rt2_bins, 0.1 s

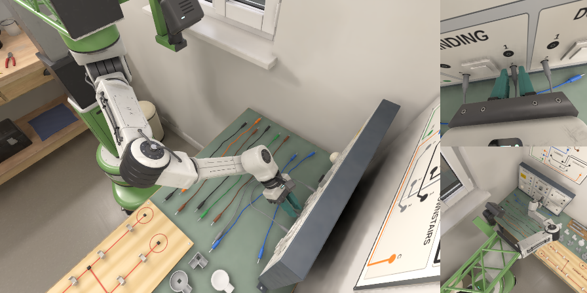R 1003 123 957, 76 0 -64, -1 -100 0, 23. Base. Camera 994 -226 1691, -39 43 -81, 76 65 -2

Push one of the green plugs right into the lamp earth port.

0 115 131 137 128 128 128 193 128 128 128
